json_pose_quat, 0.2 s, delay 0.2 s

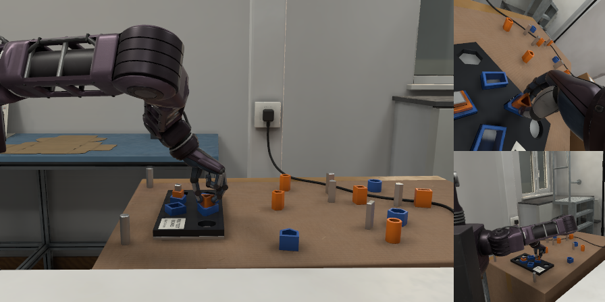R 451 -288 57, 1 1 -100, 86 -51 0, 20, tips 12 21 105, 20 57 106, 6 49 105, -9 35 50, -18 34 45. Base. Camera -108 -931 321, 68 71 -19, 72 -69 1
{"arm": {"position": [0.451, -0.288, 0.057], "rotation": [0.002, -0.870, -0.492, -0.007], "gripper": 0.020, "thumb": [0.012, 0.021, 0.105], "index": [0.020, 0.057, 0.106], "middle": [0.006, 0.049, 0.105], "ring": [-0.009, 0.035, 0.050], "little": [-0.018, 0.034, 0.045]}, "base": [0.000, 0.000, 0.000]}

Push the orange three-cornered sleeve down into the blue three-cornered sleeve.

{"arm": {"position": [0.451, -0.288, 0.047], "rotation": [0.002, -0.870, -0.492, -0.008], "gripper": 0.004, "thumb": [0.013, 0.028, 0.104], "index": [0.019, 0.052, 0.104], "middle": [0.006, 0.048, 0.105], "little": [-0.017, 0.034, 0.045]}}
